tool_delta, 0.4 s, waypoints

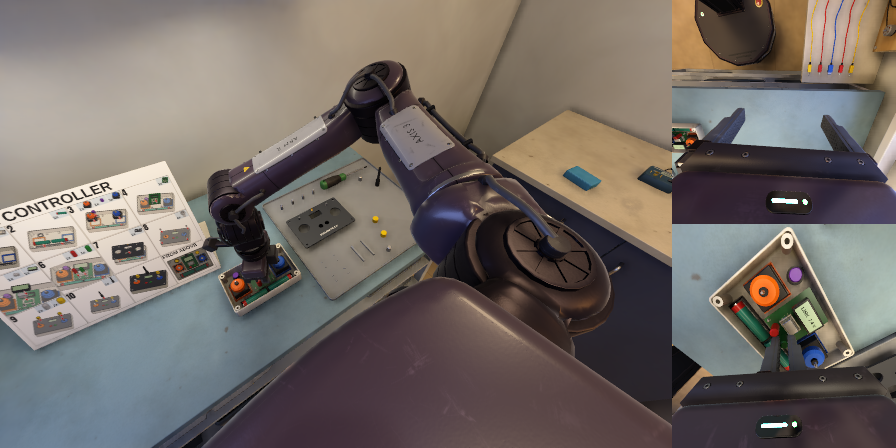R -177 609 316, 0 100 0, -10 0 99, 11. L -398 418 -77, 0 100 0, -85 0 -53, 110. Base. Head -46 52. Camera 650, 0 78 62, 100 0 0

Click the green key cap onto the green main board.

R500501500500500500489 L498500500 B500500500
